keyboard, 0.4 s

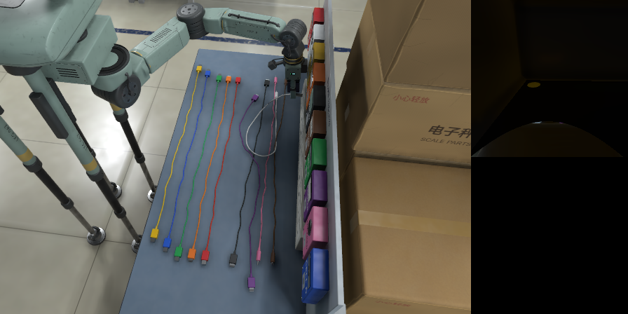R 216 910 920, 14 99 -2, -12 0 -99, 21. Base. Camera 975, 0 82 57, 100 0 0

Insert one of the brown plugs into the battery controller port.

> s1 x1
